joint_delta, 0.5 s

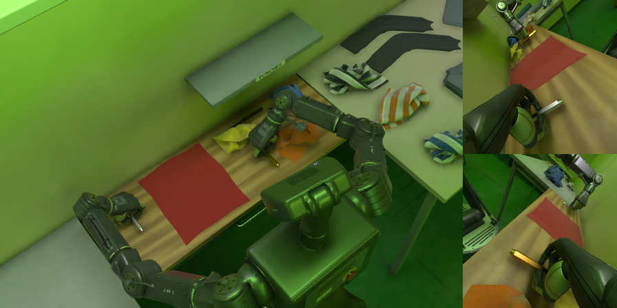R joints 50 46 -52 75 98 -78 -74, 491 -245 820, -1 0 -100, -1 100 0, 3, tips 17 33 107, 18 57 108, 6 45 63, -10 42 56, -22 42 51. L joints 55 26 -32 45 78 -90 -87, 572 246 821, 0 -1 -100, -1 100 -1, 2, tips 18 -34 106, 18 -57 108, 6 -45 62, -10 -43 56, -22 -42 51. Torso joints 415. Base. Camera -325 439 2433, 46 -31 -83, -62 -79 -5

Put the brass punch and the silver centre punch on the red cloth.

R507503503506502492508497t501508496i501493496m500500500r500500500l500500500 L502504502513501492512498t500494497i501507496m500500500r500501500l501501500 B500500500
